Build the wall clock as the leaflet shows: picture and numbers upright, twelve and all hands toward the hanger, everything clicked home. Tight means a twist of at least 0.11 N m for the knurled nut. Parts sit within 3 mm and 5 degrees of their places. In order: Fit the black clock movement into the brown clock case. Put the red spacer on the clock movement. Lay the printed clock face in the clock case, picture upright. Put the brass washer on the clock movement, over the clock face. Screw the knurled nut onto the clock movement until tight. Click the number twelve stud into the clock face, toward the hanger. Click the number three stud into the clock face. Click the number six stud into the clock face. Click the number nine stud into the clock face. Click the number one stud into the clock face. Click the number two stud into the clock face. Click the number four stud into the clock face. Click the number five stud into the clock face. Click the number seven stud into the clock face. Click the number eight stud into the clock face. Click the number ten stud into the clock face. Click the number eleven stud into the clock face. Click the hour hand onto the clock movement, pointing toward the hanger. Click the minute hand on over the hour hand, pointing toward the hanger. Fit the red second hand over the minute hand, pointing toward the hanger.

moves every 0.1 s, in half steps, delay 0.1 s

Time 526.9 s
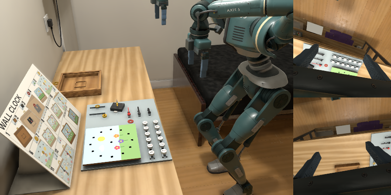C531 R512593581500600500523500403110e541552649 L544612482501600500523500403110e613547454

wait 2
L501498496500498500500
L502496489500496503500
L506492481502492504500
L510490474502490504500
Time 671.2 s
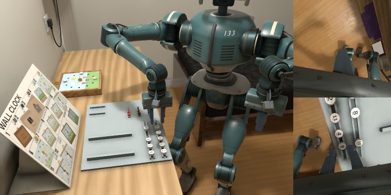C531 R505663467500600502401500485031e459590523 L588639425501600501416500555000e660594441

R500528500497500500500
R499532499
R499526499
R500516500
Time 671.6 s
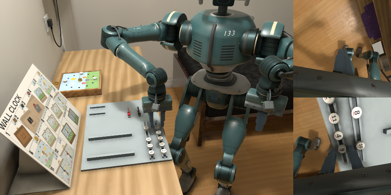C531 R505668467500600501401500485031e459592522 L588639425501600501416500555000e660594441

hold
hold
hold
R500500500500500500469
hold
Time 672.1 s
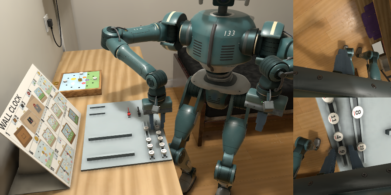C531 R505669467500600501401500485031e459593522 L588639425501600501416500555000e660594441

hold
hold
hold
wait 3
R500484500
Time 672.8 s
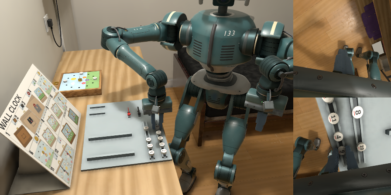C531 R505669467500600501401500485018e459593522 L588639425501600501416500555000e660594441

R499464501
R488442510e492468520
R471432522e483462539
R443434546e468468572
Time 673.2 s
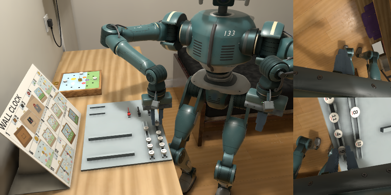C531 R504661468500600500401500485018e457587527 L588639425501600501416500555000e660594441

R417450568e458484600
R402472581e457500619
R398486585e466510624
R395496585e476520625
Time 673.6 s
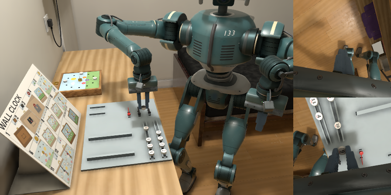C531 R486651482500600500401500485018e449586550 L588639425501600501416500555000e660594441

R395500585e486526626
R394502587e497528620
R394502587e507528616
R395500585
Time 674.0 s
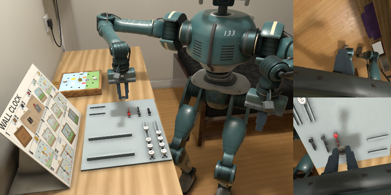C531 R465651500501600500401501485018e448592576 L588639425501600501416500555000e660594441

R395500585
R395500585
R397500584
R394500584
